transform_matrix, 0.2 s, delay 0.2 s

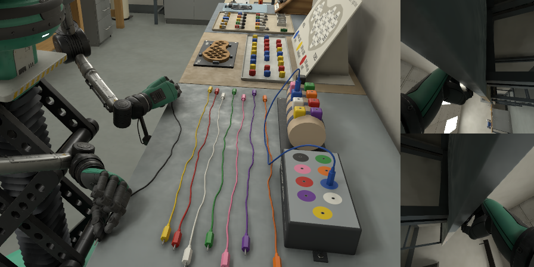R 315 -310 11, 10 -96 -25, 88 -3 48, 1, tips 15 35 124, 16 56 125, 7 44 66, -10 40 58, -21 40 53. L 317 305 10, 2 96 -27, -87 -12 -49, 0, tips 15 -37 124, 16 -57 126, 7 -44 65, -10 -41 58, -21 -40 53. Base. Camera 555 -814 508, -12 86 -49, 99 14 1
right matrix: 0.468 0.877 0.103 0.315 0.273 -0.032 -0.961 -0.310 -0.840 0.479 -0.255 0.011; gripper: 0.001; thumb: 0.015 0.035 0.124; index: 0.016 0.056 0.125; middle: 0.007 0.044 0.066; ring: -0.010 0.040 0.058; little: -0.021 0.040 0.053
left matrix: 0.500 -0.866 0.015 0.317 -0.238 -0.121 0.964 0.305 -0.832 -0.486 -0.267 0.010; gripper: 0.000; thumb: 0.015 -0.037 0.124; index: 0.016 -0.057 0.126; middle: 0.007 -0.044 0.065; ring: -0.010 -0.041 0.058; little: -0.021 -0.040 0.053
base: 0.000 0.000 0.000

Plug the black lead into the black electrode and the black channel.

right matrix: 0.440 0.888 0.137 0.329 0.544 -0.142 -0.827 -0.289 -0.715 0.438 -0.545 0.054; thumb: 0.017 0.050 0.119; index: 0.019 0.042 0.120; middle: 0.007 0.045 0.063; ring: -0.010 0.041 0.057; little: -0.021 0.041 0.051
left matrix: 0.473 -0.879 0.063 0.331 -0.514 -0.217 0.830 0.294 -0.716 -0.425 -0.554 0.065; thumb: 0.019 -0.068 0.110; index: 0.022 -0.027 0.110; middle: 0.007 -0.045 0.062; ring: -0.010 -0.042 0.056; little: -0.021 -0.041 0.052
